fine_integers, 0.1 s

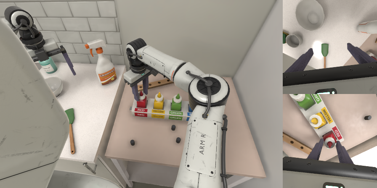R 568 -102 977, 0 0 -100, -75 66 0, 48. L 537 261 1098, 0 0 -100, 64 -77 0, 128. Base. Camera 98 -192 1538, 64 12 -76, 12 -99 -6
56804,-10204,97739,-13028,28575,-23,4779,53713,26140,109809,-29495,-10757,-20,12800,0,0,0

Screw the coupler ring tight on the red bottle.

56782,-10217,97717,-19228,24826,-18,4778,53691,26155,109803,-29495,-10757,-17,12800,-15,-4,0
